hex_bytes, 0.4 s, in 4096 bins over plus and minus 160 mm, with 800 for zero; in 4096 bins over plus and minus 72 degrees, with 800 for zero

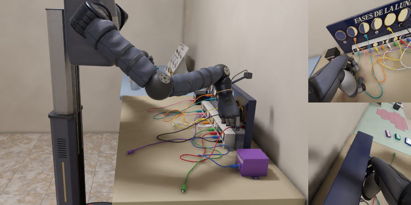R 334 445 1138, 30 93 24, -3 26 -97, 4, tips 14 34 105, 18 61 110, 6 45 63, -10 42 56, -22 41 51. L 65 432 1565, 9 94 -32, -97 0 -26, 10, tips 17 -29 106, 18 -65 108, 6 -44 74, -10 -40 66, -22 -39 59. Base. Camera 558, 1 30 96, 100 -2 0

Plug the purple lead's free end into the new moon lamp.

59384262B8017E5775E4681A7E480C7FE81B7F38007F58718047E88507FD7E983DB88A4AA03747805A01E52800800800800800800800800800800800800800800800800800800
